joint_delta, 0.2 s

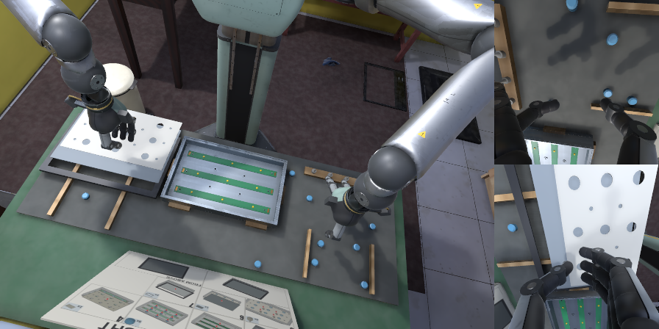R joints 109 48 -121 120 -69 3 -20, 450 -242 947, 1 0 -100, -100 0 -1, 10, tips 0 -15 145, 23 13 146, 0 13 146, -23 13 146. L joints 108 51 -129 97 -67 11 -46, 507 361 912, -8 0 -100, 100 1 -8, 61, tips 0 46 144, 23 -103 129, 0 -32 133, -23 -102 129. Torso joints 770. Base. Camera 791 114 1608, -48 -1 -88, -21 97 11

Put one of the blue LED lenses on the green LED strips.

R498500499499501499499501t500499501i500501500m500501500r500501500 L479531518432496486412483t500491490i500501501m500509498r500500500 T501 B500500500
